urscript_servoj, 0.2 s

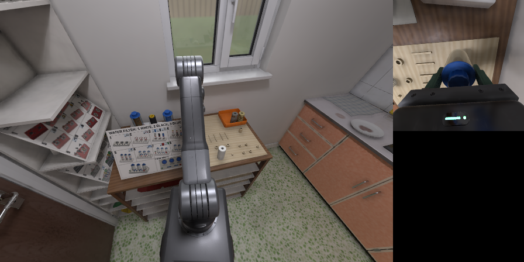R joints -7 60 65 0 55 -98, 680 6 102, 0 0 -100, 97 26 0, 71. Torso joints 535. Base. Camera -86 2 777, 69 2 -72, 2 -100 0
servoj([-0.1153, 1.0465, 1.1353, -0.0041, 0.9555, -1.7132])
rq_move(91)
set_torso([0.535])
set_base([0.000, 0.000, 0.0000])

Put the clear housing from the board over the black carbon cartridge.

servoj([-0.1160, 1.0202, 1.1338, -0.0045, 0.9836, -1.7127])
rq_move(114)
set_base([0.000, 0.000, 0.0001])
